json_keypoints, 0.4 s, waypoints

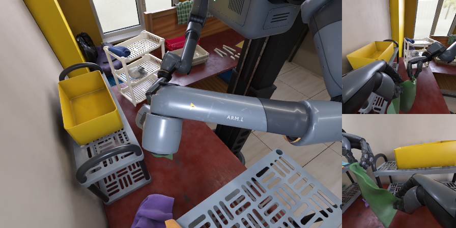R 402 58 224, 1 71 -70, 100 4 5, 0, tips 16 36 125, 24 50 125, 6 50 126, -13 48 121. L 428 191 326, -46 -35 -82, -61 79 0, 1, tips 17 -41 122, 25 -58 125, 6 -58 124, -13 -53 121. Base. Camera 500 534 743, -19 -63 -75, -94 33 -3
{"right": {"points": [400.9, -28.2, 308.2, 392.2, 57.2, 223.7, 412.2, 57.9, 224.8], "thumb": [16.1, 35.5, 124.7], "index": [23.7, 50.2, 124.9], "middle": [5.6, 49.7, 126.0], "ring": [-12.6, 47.8, 121.2]}, "left": {"points": [482.8, 233.3, 423.7, 421.9, 199.3, 325.5, 434.6, 182.7, 325.6], "thumb": [16.8, -40.9, 122.0], "index": [24.5, -58.3, 124.6], "middle": [5.6, -58.3, 124.2], "ring": [-13.1, -53.1, 121.3]}, "base": [0.0, 0.0, 0.000]}

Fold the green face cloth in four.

{"right": {"points": [399.4, -37.3, 341.2, 392.3, 26.3, 239.2, 412.2, 28.0, 240.8], "thumb": [18.1, 53.6, 118.9], "index": [22.7, 40.0, 120.8], "middle": [5.6, 43.0, 122.6], "ring": [-13.2, 47.7, 121.2]}, "left": {"points": [466.0, 237.5, 406.5, 413.2, 190.0, 309.3, 428.0, 176.6, 309.9], "thumb": [18.5, -51.8, 118.0], "index": [23.6, -50.1, 121.6], "middle": [5.6, -54.2, 122.4], "ring": [-13.3, -54.9, 121.3]}, "base": [0.1, 0.0, 0.001]}
